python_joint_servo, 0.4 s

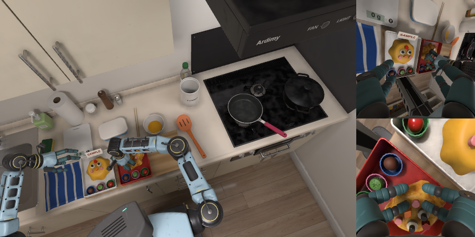R joints 87 0 -99 72 97 -77 31, 448 93 927, -9 11 -99, 77 64 0, 21, tips 19 -19 110, 19 18 109, -19 19 109, -19 -19 109. L joints 87 73 -71 94 -63 89 -55, 482 298 1110, 9 -52 -85, 15 -83 53, 86, tips 19 51 131, 19 -51 131, -19 -51 131, -19 51 131. Torso joints 723. Base. Camera 60 -159 2061, 44 -9 -89, -30 -95 -5
right.servo_j([1.526, 0.001, -1.725, 1.251, 1.695, -1.336, 0.533])
right.gripper.move(0.021)
right.move_thumb(0.019, -0.019, 0.110)
right.move_index(0.019, 0.018, 0.109)
right.move_middle(-0.019, 0.019, 0.109)
right.move_ring(-0.019, -0.019, 0.109)
left.servo_j([1.513, 1.272, -1.233, 1.646, -1.097, 1.545, -0.960])
left.gripper.move(0.086)
left.move_thumb(0.019, 0.051, 0.131)
left.move_index(0.019, -0.051, 0.131)
left.move_middle(-0.019, -0.051, 0.131)
left.move_ring(-0.019, 0.051, 0.131)
torso.move(0.723)
base.move(0.000, 0.000, 0.000)

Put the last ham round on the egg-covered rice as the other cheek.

right.servo_j([1.543, 0.006, -1.710, 1.260, 1.704, -1.354, 0.538])
right.gripper.move(0.024)
right.move_thumb(0.019, -0.020, 0.110)
right.move_index(0.019, 0.020, 0.109)
right.move_middle(-0.019, 0.020, 0.109)
right.move_ring(-0.019, -0.020, 0.109)
left.gripper.move(0.087)
left.move_thumb(0.019, 0.052, 0.131)
left.move_index(0.019, -0.052, 0.131)
